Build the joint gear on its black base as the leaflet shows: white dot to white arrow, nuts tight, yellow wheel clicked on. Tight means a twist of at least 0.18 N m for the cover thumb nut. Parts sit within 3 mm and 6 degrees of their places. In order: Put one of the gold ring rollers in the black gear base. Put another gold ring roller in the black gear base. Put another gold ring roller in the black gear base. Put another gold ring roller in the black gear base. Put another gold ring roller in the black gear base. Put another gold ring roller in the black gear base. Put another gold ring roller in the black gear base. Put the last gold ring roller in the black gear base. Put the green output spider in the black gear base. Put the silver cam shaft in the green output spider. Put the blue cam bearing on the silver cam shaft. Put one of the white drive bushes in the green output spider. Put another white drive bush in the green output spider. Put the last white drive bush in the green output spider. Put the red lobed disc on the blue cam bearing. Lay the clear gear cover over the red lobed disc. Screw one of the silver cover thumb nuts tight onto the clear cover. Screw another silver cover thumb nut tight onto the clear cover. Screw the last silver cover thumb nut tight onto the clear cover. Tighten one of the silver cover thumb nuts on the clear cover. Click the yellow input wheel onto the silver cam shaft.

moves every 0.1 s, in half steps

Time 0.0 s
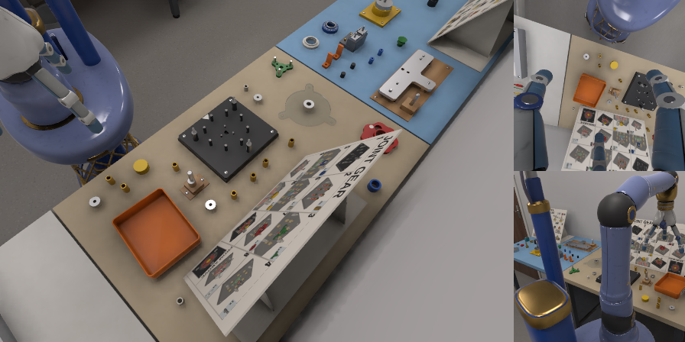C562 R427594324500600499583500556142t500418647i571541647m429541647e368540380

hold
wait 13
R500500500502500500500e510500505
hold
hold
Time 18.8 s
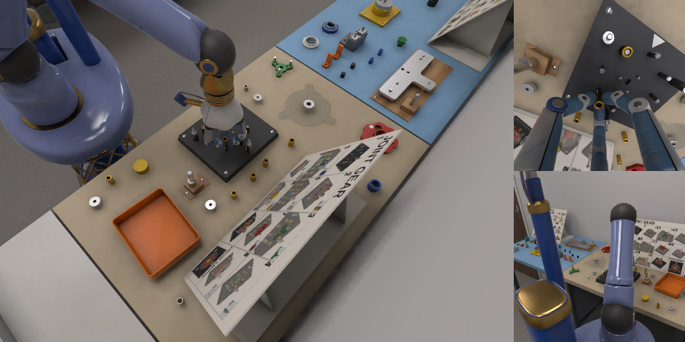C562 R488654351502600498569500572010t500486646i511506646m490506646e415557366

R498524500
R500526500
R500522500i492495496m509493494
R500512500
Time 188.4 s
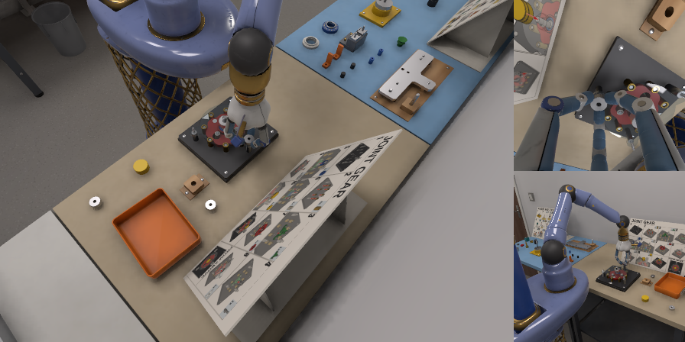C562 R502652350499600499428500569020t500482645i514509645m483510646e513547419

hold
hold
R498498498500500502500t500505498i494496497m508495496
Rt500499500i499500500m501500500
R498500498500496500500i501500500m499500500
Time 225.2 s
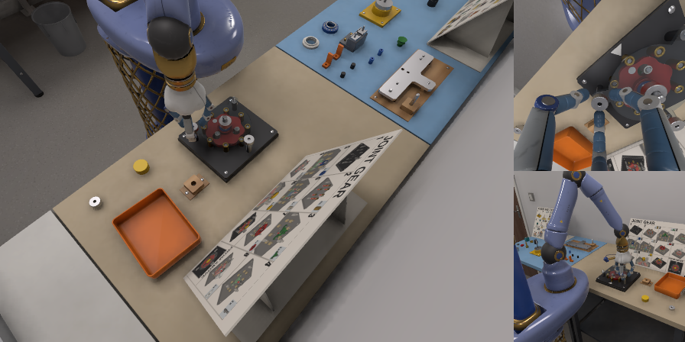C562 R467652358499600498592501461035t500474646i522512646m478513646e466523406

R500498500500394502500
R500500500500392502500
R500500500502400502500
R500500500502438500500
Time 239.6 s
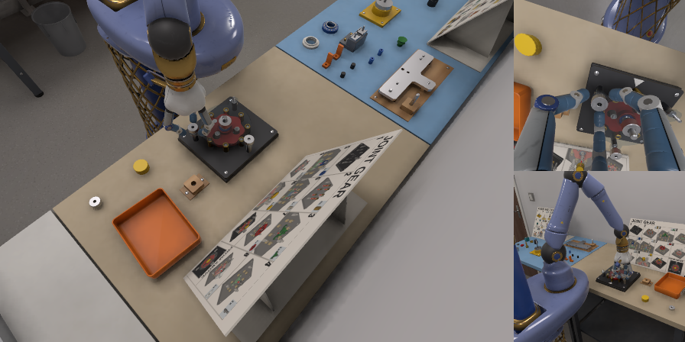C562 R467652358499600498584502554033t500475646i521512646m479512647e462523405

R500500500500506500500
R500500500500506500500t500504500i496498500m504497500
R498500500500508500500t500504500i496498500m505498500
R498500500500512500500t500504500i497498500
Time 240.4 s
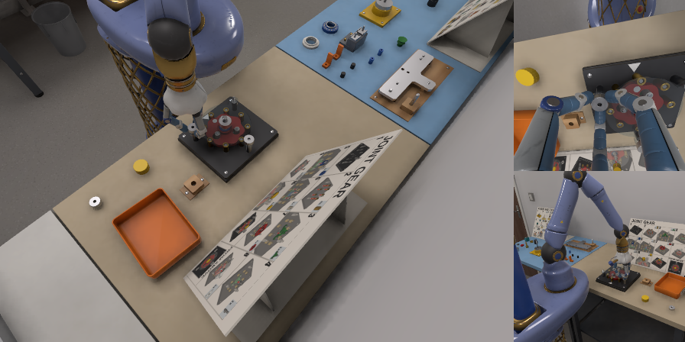C562 R467653358499600498600501505021t500482645i516509646m485511646e464523405

R498500500498606498500t500508497i488494494m512491494e531504508
R500498500500606500500t500508497i486493493m513489493
R500498500500606500500t500509496i485493492m514489492
R498500500498606498500
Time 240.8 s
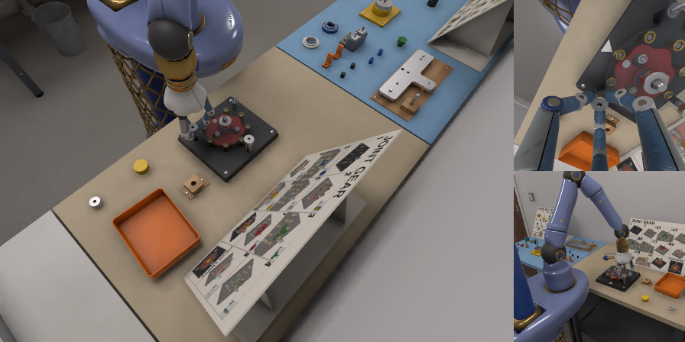C562 R467653358499600499574500433020t500482645i516508646m485510646e470524406

R498500500498606498500m513490492
R498498500498606498500
R498498500498606500500
R498498500498606500500
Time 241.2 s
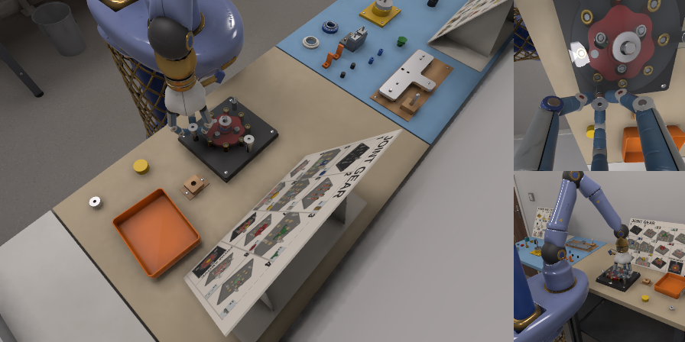C562 R467653358499600498505498400020t500482645i516508646m485510646e476525408

R498498500498606498500
R496498500498606498500e537514507
R496498500498606498500
R498498500498606498500
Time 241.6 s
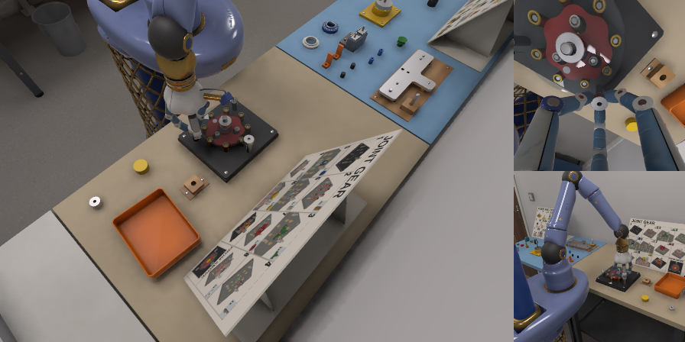C562 R467653358499600498433498425020t500482645i516508646m485509646e483528409

R498498500498606498500i484495492m511490492
R498498500500606498500
R498498500500604498500e547526509
R498498500498604500500
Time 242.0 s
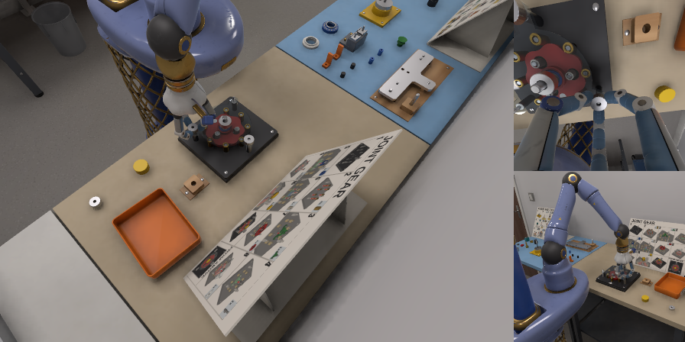C562 R467653358500600498400499494020t500481645i515508645m484508646e492532411

R498498500498606500500
R498498500498606498500i487494493m513492493
R498498500498606498500
R498498500498606500500
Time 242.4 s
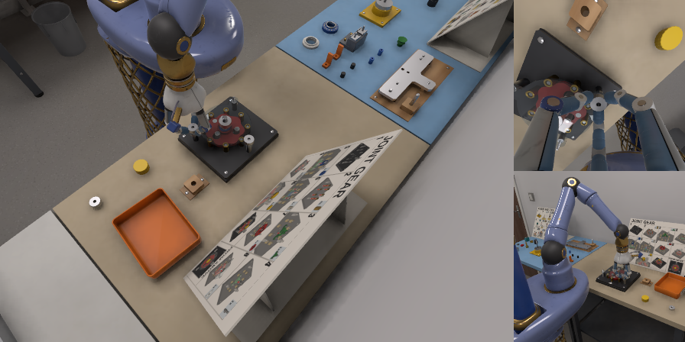C562 R467653358499600497425501566020t500481645i514509645m483508646e501538412

R498498500500598500500
R498498500500562498500
R498498500500524500500
hold
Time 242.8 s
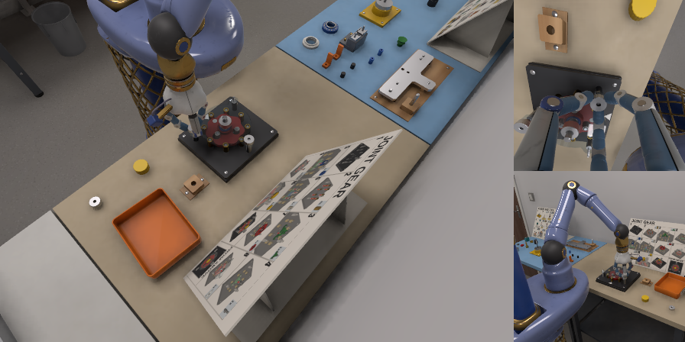C562 R467653358499600498455501589020t500481645i514509645m483508646e506543413

hold
R498498498500500500500t500508496i491495495m511494494
Rt500503499i497498499m504498499
R500498500500496500500t500499500i501500500m499500500
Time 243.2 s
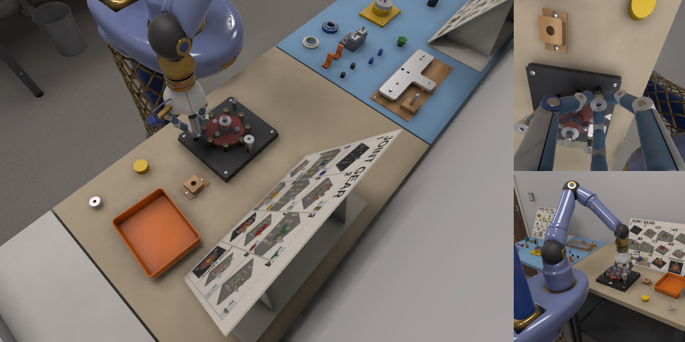C562 R467653358499600498455501589021t500481645i514509645m482509646e506543413

R500498500500484500500t500498500i501501500m499500500
R498500500500448500500t500498500i502501500e486486497
R498500500500412502500t500498500m499501500
R500500500502394502500t500497500i503501500m498502499
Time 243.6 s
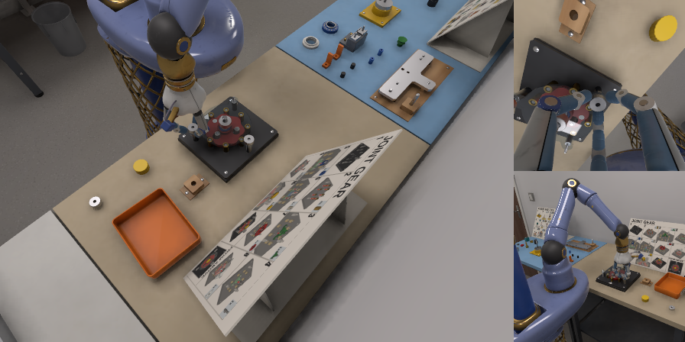C562 R467653358499600498420500560026t500478646i517510646m480510647e503540412

R500498502502390502500
R500498500502392502500i503502500
R500500500502392502500i503502501m499502501
R500500500502392502500t500499501
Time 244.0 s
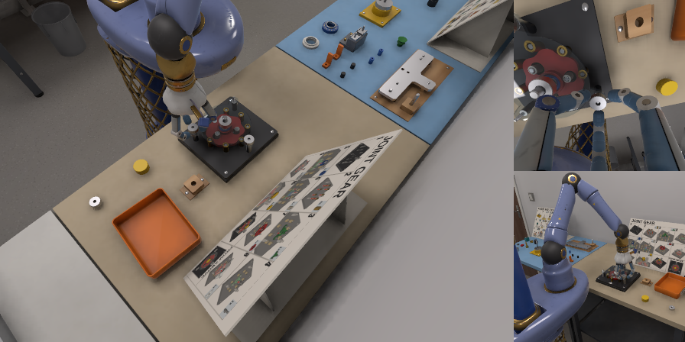C562 R467653358499600498401498485032t500476646i520512646m478512646e493533411

R500498500500392500500t500498501i502501501e462478495
R500498500500392500500
R500500500502394502500
R500500500502394502500i501500500
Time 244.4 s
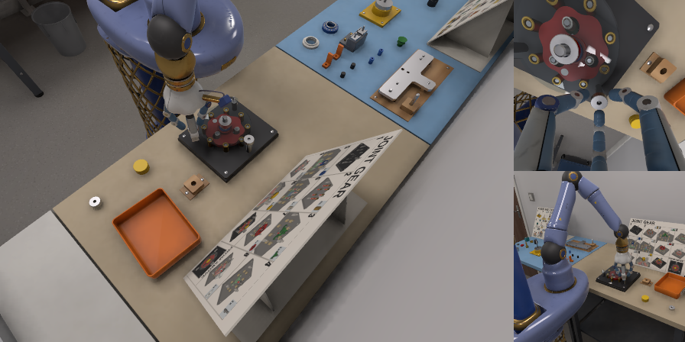C562 R467653358499600498442497419034t500475647i521513647m478512647e485529409

R500500500502392502500
R500500502502392502500
R500498500502392502500
R500498500502394500500
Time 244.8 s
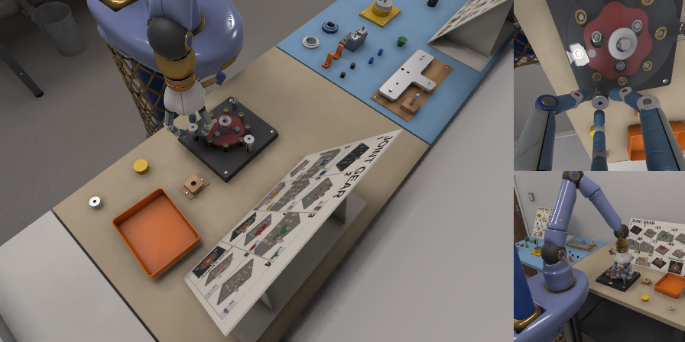C562 R467653358499600498518498402035t500475647i522512647m478512647e477526408

R500500500502394500500
R500500500502392502500
R500500500502392502500
R502500500502392502500
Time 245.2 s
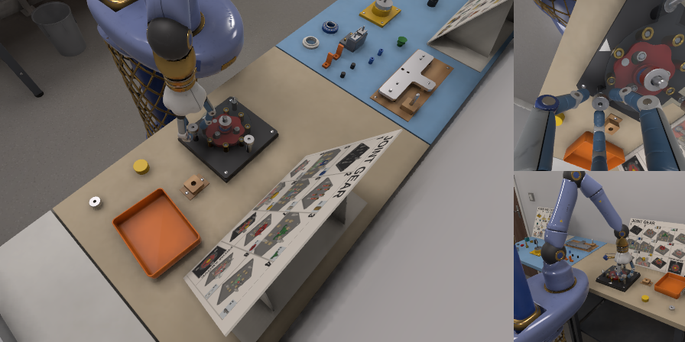C562 R467653358499600498583500444035t500475647i522512647m478512647e470524406

R500500500500394502500e480496497
R500498500500394500500
R500498502502392500500
R500500500502392502500
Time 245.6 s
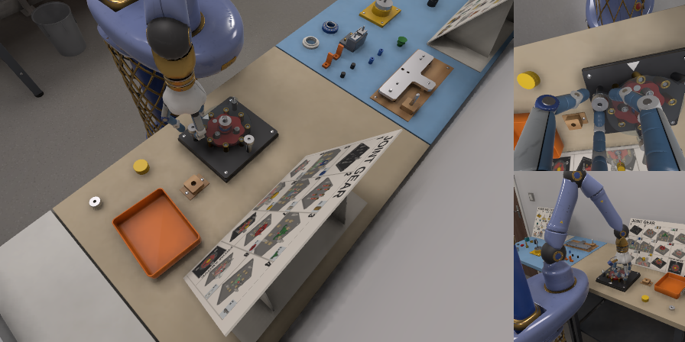C562 R467653358499600498598501520035t500475647i522512647m478512647e465523405

R500500500502400502500
R500500500500438502500
R500500500500478500500
R500500500500496500500
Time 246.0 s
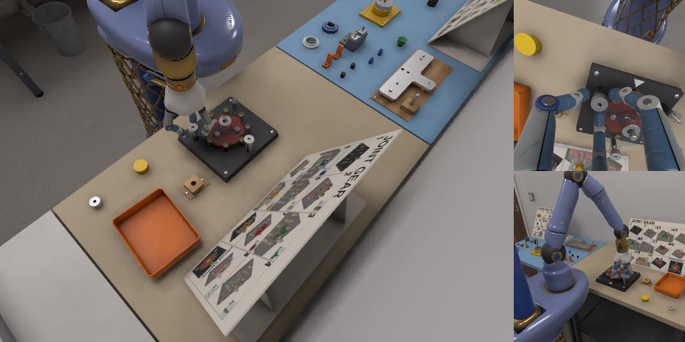C562 R467653358499600498583502555035t500475647i522512647m478512647e462523405

hold
Rt500503500i497499500m503499500
R500500500500504500500t500505500i495497500m505497500
R500500500500506500500t500505500
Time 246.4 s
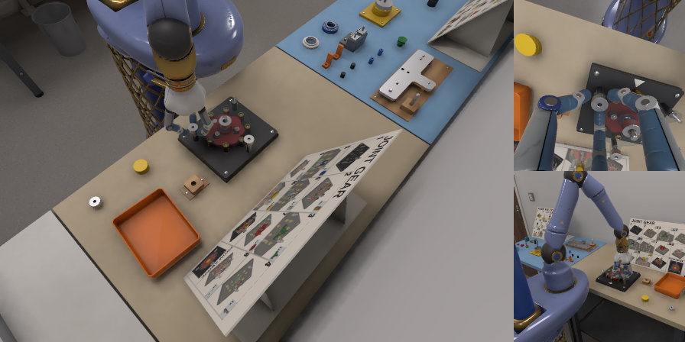C562 R467653358498600498584502554028t500478647i519511647m481511647e462523405

R500500500500508500500t500505500i495497500m505497500
R500500500500508500500t500501500i498499499m502499499
R500500500500512500500t500504498i493496496m507496496
R500500500500522500500t500507496i489494494m512493494
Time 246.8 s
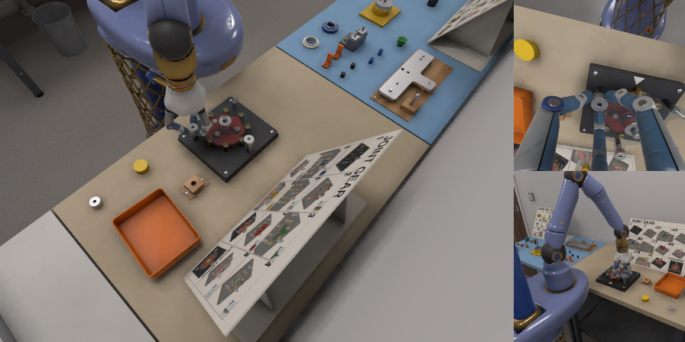C562 R467653358498600498588502547022t500482646i516509646m483510646e462523405

R498500500500554498500t500506497i491495495m509494495
R498500500498588498500t500506497i490495495m510493494
R498500500498604498500i489495495m511493494e529502508
R500498500500606498500t500507497i487494494m512491493
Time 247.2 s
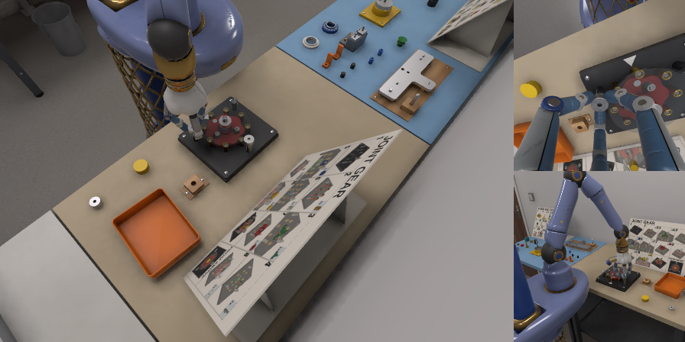C562 R467653358499600498599500486021t500482645i516508646m484510646e466523405

R500498500500606500500t500508496i485493492m514490492
R498498500498606500500t500509496
R498498500498606498500
R498498500498606498500i484494492
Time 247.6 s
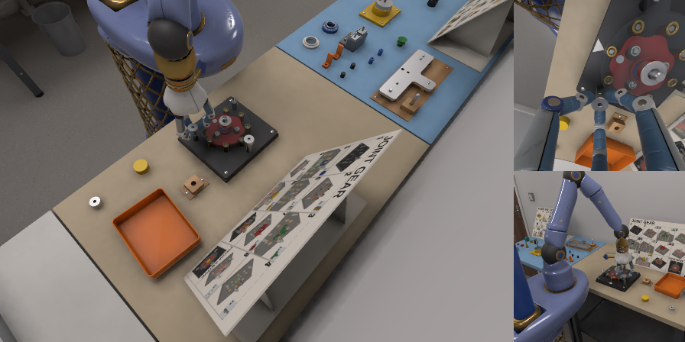C562 R467653358499600498560499420020t500483645i516508646m485510646e471524407

R498498500500606498500
R498498500498606498500
R498498500498606500500e539510507
R498498500498606500500
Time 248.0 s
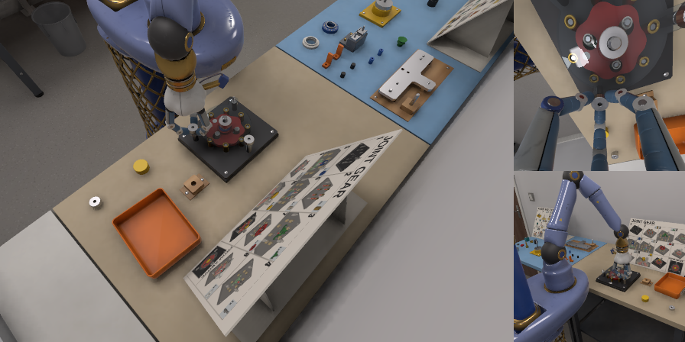C562 R468653358499600498486498401020t500483645i516508646m485510646e478526408

R498498498498606498500
R496498500498606498500
R496498500498606498500
R498498500498606498500e543520511
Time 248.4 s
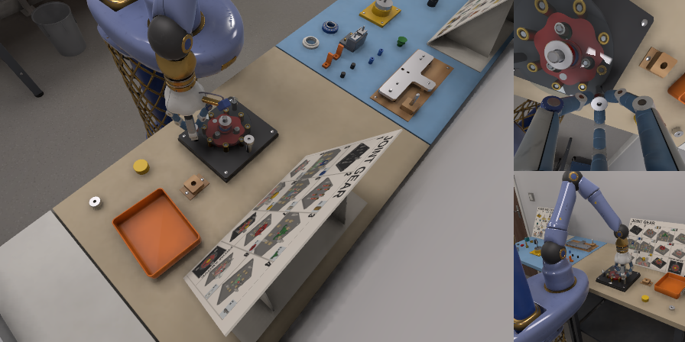C562 R467653358499600498427498432020t500482645i516508646m485509646e485529409

R498498500498606498500
R498498500500604500500
R498498500500606500500
R498498500498606498500
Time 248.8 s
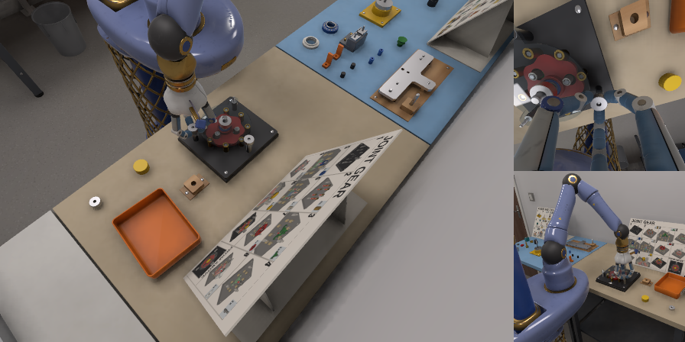C562 R467653358499600498401499513020t500481646i516508646m485509646e495534411

R498498500498606498500
R498498500498606500500e547536509
R498498498498606500500
R498498498498598498500
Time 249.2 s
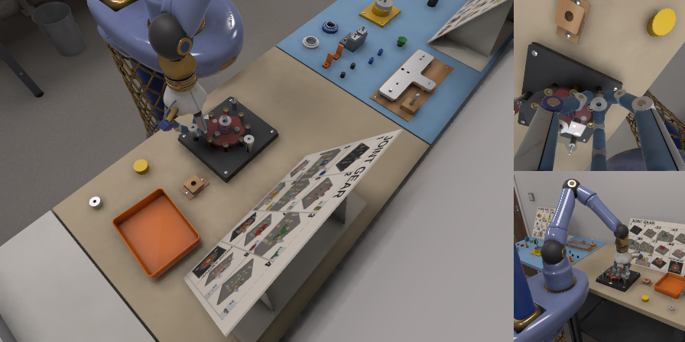C562 R467653358499600498439501579020t500482646i515508645m484509646e504540413

R498498500500562498500
R498498500500524500500
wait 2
Rt500508497i490495495m511493495
R498498500500500500500t500503499i496498498m504498498
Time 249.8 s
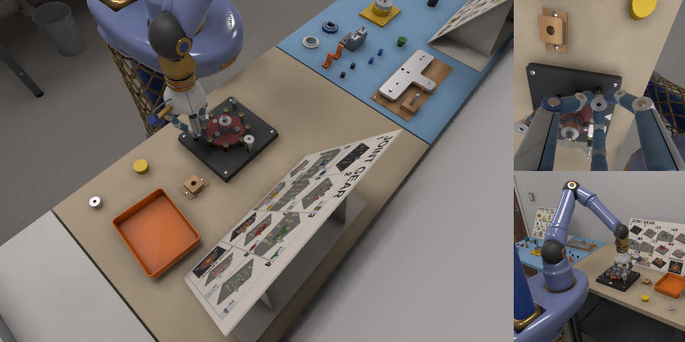C562 R467653358499600498455502589020t500481646i515508646m483509646e506543413

R498498500500496500500t500499500i501500500m500501500
R498498500500482500500t500499500i501501500m499501500
R500500500500446502500t500498500i502501500m499501500
R500500500502410502500t500498500i502501500m499501500e474476496
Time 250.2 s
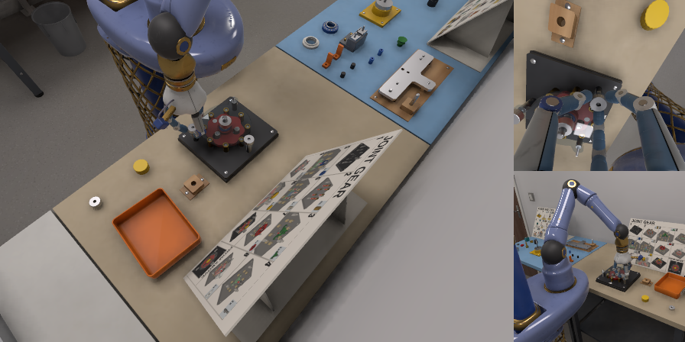C562 R467653358499600497433501574025t500479646i517510646m481510646e504541413

R500500500502392502500t500497499i503502500m498502499
R500500500502388502500
R500498500502388502500t500498500i503502500m498501500
R500498500502388502500i503502501m498501501
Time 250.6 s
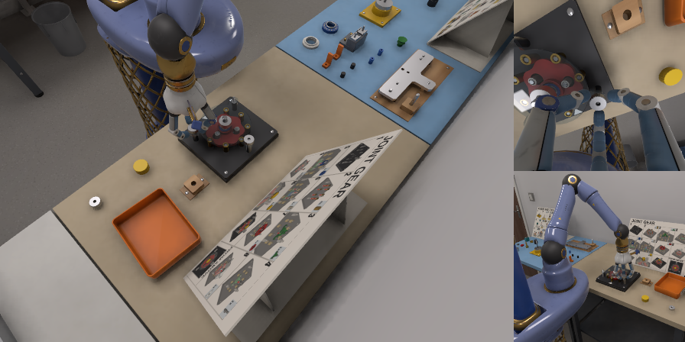C562 R467653358499600498400499501031t500476646i520511646m479512646e496534411

R500500500502388502500t500499501
R500500500502388502500t500499501e459478493
R500498500502388500500
R500498500502390500500i501500500m500501500
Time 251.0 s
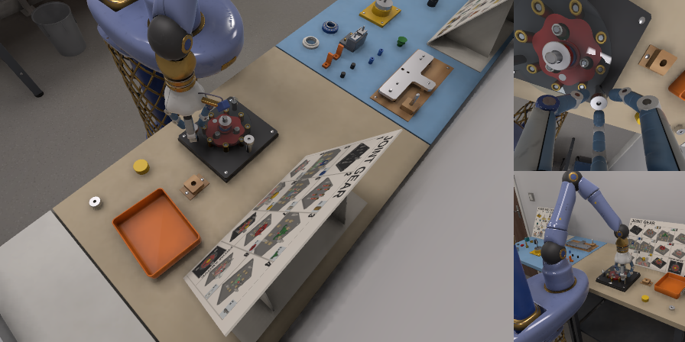C562 R467653358499600498424498435034t500475647i521512647m478512647e486529409

R500500502502390502500
R500500500500390502500
R500500500502388500500e468488494
R498500500502388500500
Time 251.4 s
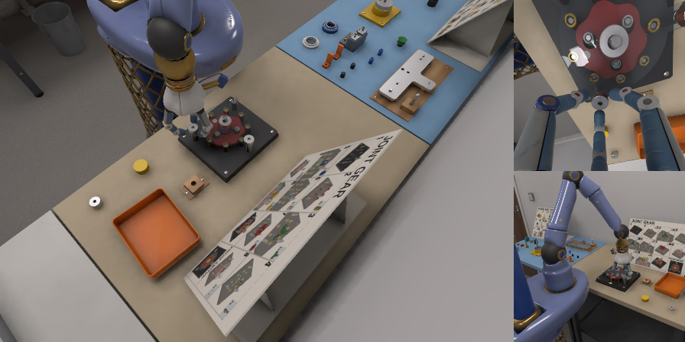C562 R467653358499600498507498400034t500475647i522512647m478513647e478526408

R500500500502388502500
R500498500502390502500
R502500500502390502500
R500500500500388502500
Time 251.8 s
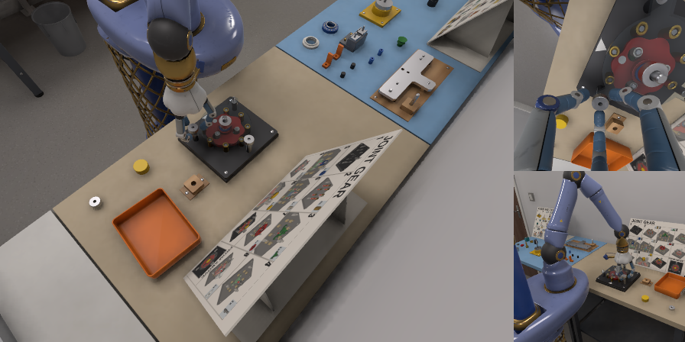C562 R467653358499600498578500437034t500475647i522512646m478513647e471524406

R500500500500388502500
R500500502502396502500
R500500500502436500500
R500498500500476500500
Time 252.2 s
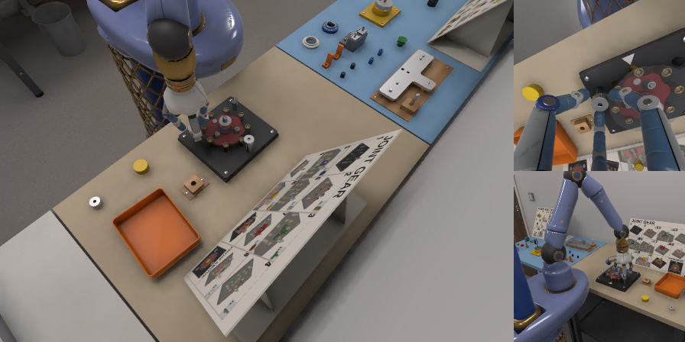C562 R467653358499600498600501492034t500475647i522512646m478513647e466523405

R500500500500496500500
R500500500
hold
Rt500503500i498499500m502498500
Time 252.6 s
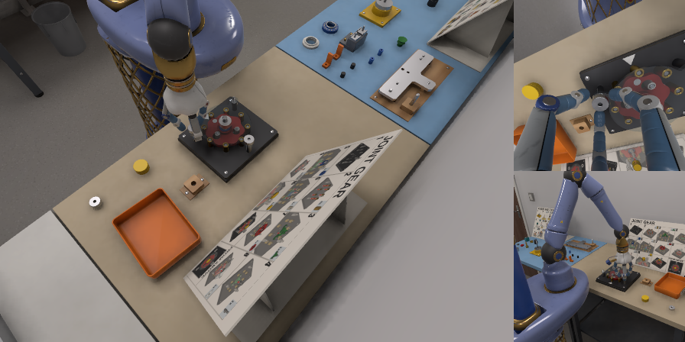C562 R467653358499600498600501492034t500475647i522512646m478513647e466523405

R500500500500504500500t500505500i493496500m507496500
R500500500500506500500t500505500i491495500m504497500
R502500502500508500500t500505500i496498500m505497500
R500500502500508500500t500505500i500501500m501500500
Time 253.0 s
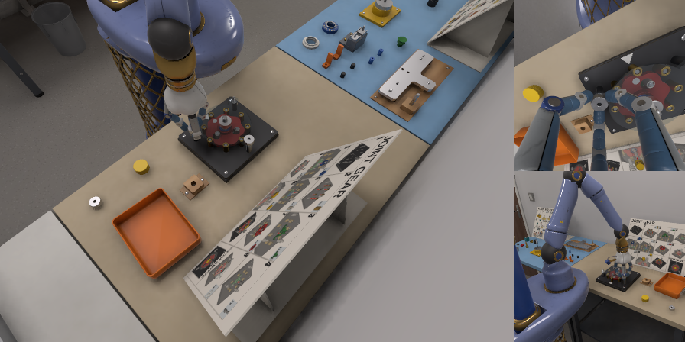C562 R467653358499600498599501489023t500481647i516509647m482510647e466523406

R500500500500512500500t500503498i495498497m506497497
R500500500500522500500t500512494i483490490m518490490
R502500500500556500500t500519489i473484482m527484482e520502505
R500500500498592498500t500521488i471484480m529483480
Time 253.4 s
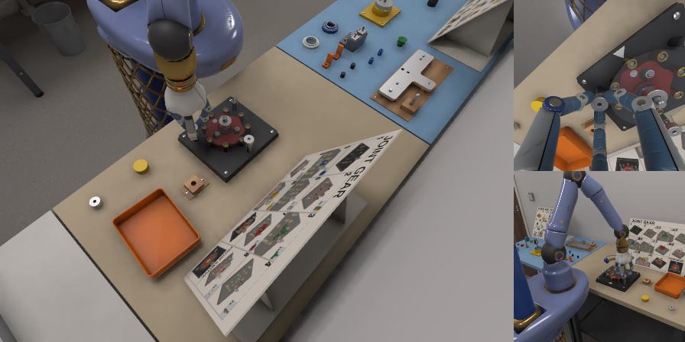C562 R467653358499600498591500459019t500483646i516507646m485509646e468524406

R500498500498610498500t500524485i468484476m531481476
R500498500498612498500t500526484i466483474m532480474
R500498500498612498500
R498498500498612498500t500526484i465482473m533479473e537508507
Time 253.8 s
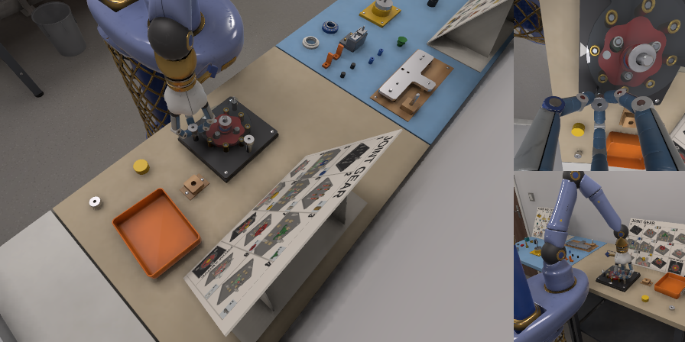C562 R468653358499600498531498405018t500484645i515508646m485510646e474525407

R498498500500612498500
R498498500500612498500
R498498500498612500500
R498498500498614500500
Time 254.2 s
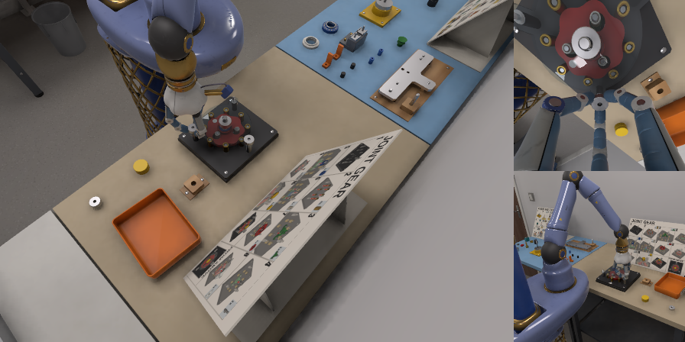C562 R468653358499600498461498408018t500483645i516507646m486510646e482527409

R498498500498614498500i464484473m531479474
R498498500498612498500
R498498500498612498500t500525485i464486474m529478475e549524511
R498498498498606500500i463488473m527476475
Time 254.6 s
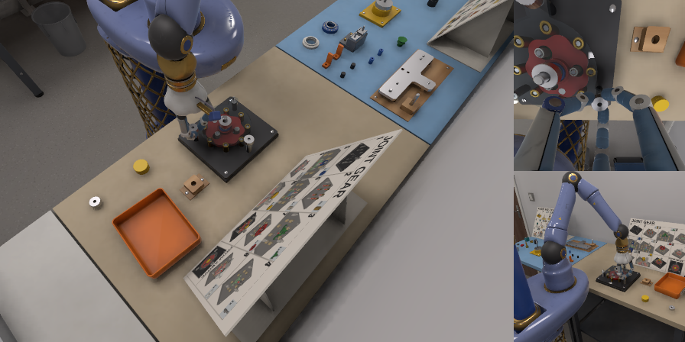C562 R468653358499600498403499476019t500484645i517501645m490515645e491531410

R498498500500568500500i463492475m525472476
Rt501524486i464497477m522469477
R496496502i464498478m520467477
Rt501523486i466501480m519466477
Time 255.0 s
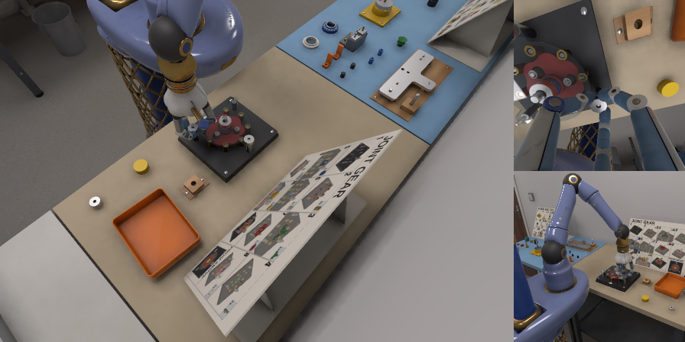C562 R468653357499600498400499497017t500483645i514499644m490516645e495534411

R496496506500506500500t501522487i468503482m518466478
R496498506500546500500t501522487i468504482m517465478
R497498508500580500500t501522487i469505483m517464478
R499496508500562500500t501522487i469508484m516463478
